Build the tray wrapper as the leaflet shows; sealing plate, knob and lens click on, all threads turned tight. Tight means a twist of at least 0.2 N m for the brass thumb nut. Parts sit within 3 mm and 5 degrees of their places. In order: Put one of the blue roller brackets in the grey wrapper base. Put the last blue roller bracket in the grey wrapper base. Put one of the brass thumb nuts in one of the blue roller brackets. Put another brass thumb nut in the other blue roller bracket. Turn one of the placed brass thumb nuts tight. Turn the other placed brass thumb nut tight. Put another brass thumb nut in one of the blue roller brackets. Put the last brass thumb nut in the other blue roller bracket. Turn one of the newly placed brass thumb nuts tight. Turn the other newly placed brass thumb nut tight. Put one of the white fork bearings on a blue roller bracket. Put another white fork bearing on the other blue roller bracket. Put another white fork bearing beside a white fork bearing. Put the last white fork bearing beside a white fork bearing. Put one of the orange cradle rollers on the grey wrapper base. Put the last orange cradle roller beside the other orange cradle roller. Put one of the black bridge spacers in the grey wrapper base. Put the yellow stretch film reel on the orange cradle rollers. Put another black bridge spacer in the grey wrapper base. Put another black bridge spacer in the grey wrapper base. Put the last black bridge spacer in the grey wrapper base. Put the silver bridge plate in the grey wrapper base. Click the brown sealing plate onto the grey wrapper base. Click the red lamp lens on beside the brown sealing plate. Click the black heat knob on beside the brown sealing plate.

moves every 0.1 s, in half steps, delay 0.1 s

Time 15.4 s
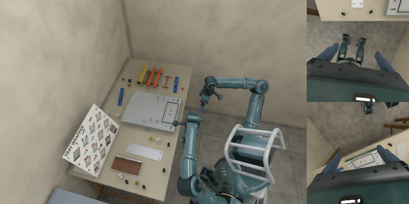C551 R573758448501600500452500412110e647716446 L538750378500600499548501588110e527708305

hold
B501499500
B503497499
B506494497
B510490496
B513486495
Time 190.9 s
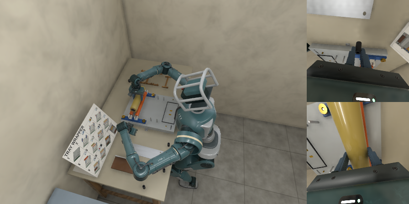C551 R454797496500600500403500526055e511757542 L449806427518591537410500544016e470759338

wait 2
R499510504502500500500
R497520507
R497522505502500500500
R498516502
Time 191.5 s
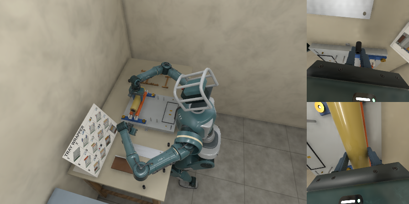C551 R453801497500600501404500526055e511759543 L449806427518591537410500544016e470759338

R500514500
R502514502
R500512502
R500508500
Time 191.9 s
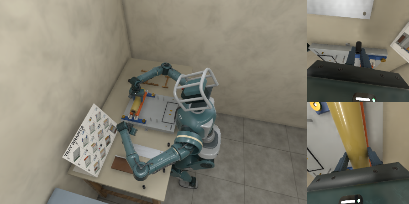C551 R454804497500600501403500526055e511760543 L449806427518591537410500544016e470759338

hold
hold
hold
R500500500500500500510
hold
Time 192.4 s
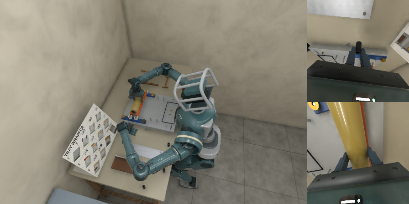C551 R454805497500600501404500526056e511761543 L449806427518591537410500544016e470759338

hold
hold
R500496500
R500488500
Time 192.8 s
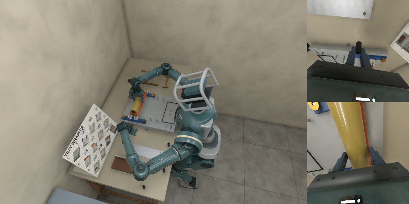C551 R454804497500600501404500526065e511760543 L449806427518591537410500544016e470759338

R500468500
R500448500500500500469
R502430498
R506420491e502442489
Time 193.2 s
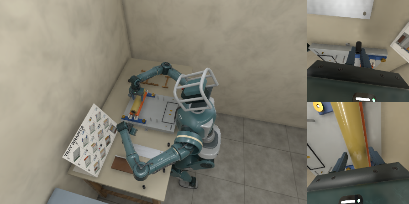C551 R453796497500600501404500526055e511756542 L449806427518591537410500544016e470759338

R516436477e506440491
R524460459500498500500e506448489
R537496438e500472490
R546520424
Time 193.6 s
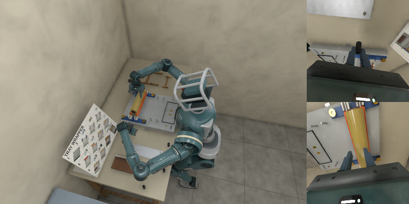C551 R459785489500600501403500526034e511745539 L449806427518591537410500544016e470759338

R551540417
R551550415498500500500
R551556417
R549554417
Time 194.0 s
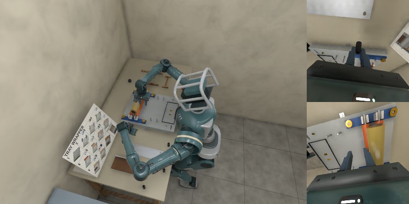C551 R468794473500600501403499526034e507748535 L449806427518591537410500544016e470759338

R546548422
R543542428
R533528449
R520514468
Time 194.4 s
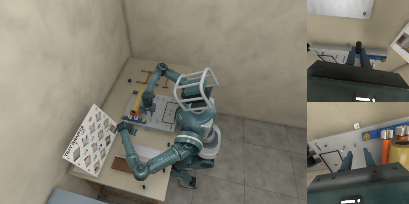C551 R478804456500600501403499525034e501750527 L449806426518591537410500544016e470759338

R507504484
hold
R500500500
hold
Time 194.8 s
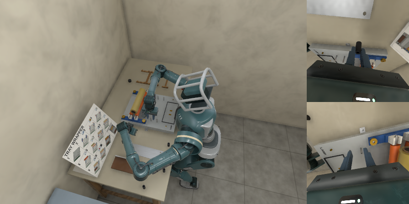C551 R479805454500600501403499525034e500750526 L449806427518591537410500544016e470759338

hold
B496503500
B489510500
B481517500
R502498498500500500500 B474523499
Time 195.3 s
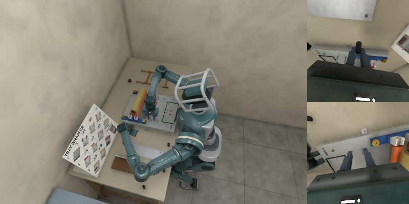C551 R482805449500600501403500525034e503750521 L452806422519591537410500544016e473759333

B469528499
B465532499
B462534499
B462534499
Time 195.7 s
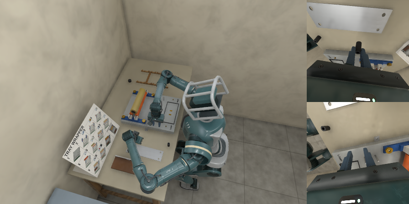C551 R493805433500600500403500526034e514750505 L463806406519591537410500545016e484759317

B464533499
B467530499
B471526499
B477521499
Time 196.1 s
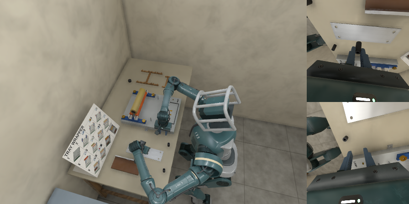C551 R505804415500600501403500526034e525750489 L475806388518591537411500545016e494759301

B484515500
B492507500
hold
hold
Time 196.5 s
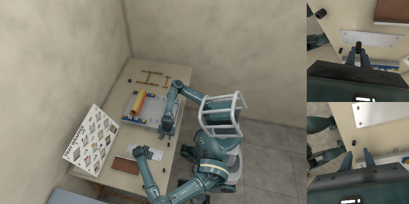C551 R507804412500600500403500526034e528750484 L477806385519591537411500545016e497759296

hold
hold
hold
hold
R504504497
